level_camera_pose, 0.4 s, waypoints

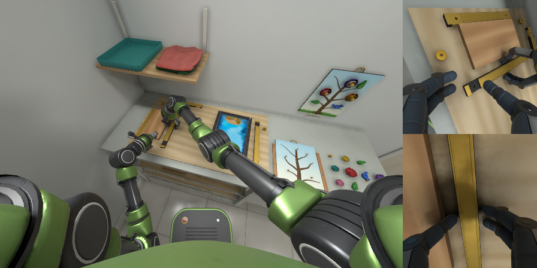R -197 712 561, 0 100 0, 97 0 -24, 40, tips 0 -29 145, 12 28 146, -12 28 146. L -277 636 394, -8 82 57, 62 -41 67, 42, tips 0 30 146, 12 -29 147, -12 -29 147. Base. Head 0 55. Camera 1538, 0 82 57, 100 0 0
R451678390500600500597500476040t500500500i500500500m500500500 L431659349492582557562459567042t500500500i500500500m500500500 B500500500 E500500

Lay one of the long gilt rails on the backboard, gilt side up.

R451679390501600500597499477021t500509499i500491499m500492499 L431659349493582556563460566042t500499500i500501500m500501500 B499500500
